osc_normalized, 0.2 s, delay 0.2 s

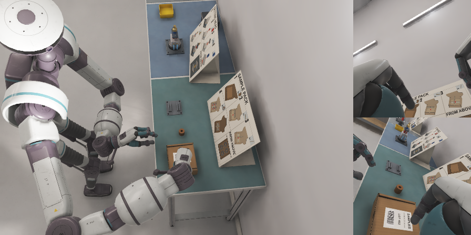R 623 -370 159, -1 8 -100, 36 93 7, 23, tips 21 28 153, 22 89 155, 8 54 93. L 498 -206 133, 93 0 -37, -36 -24 -90, 16, tips 21 -32 153, 23 -83 155, 9 -54 93. Base. Camera 546 -888 1393, 6 53 -84, 100 -10 0

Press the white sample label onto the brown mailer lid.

[-0.054, -0.089, 0.056, 0.000, 0.000, 0.000, 0.49, 0.000, 0.000, 0.000, 0.000, 0.000, 0.000, 0.000, 0.000, 0.000, 0.000, 0.000, 0.000, 0.000, 0.000, 0.000, 0.72, 0.000, 0.000, 0.000, 0.000, 0.000, 0.000, 0.000, 0.000, 0.000, 0.000, 0.000, 0.000]
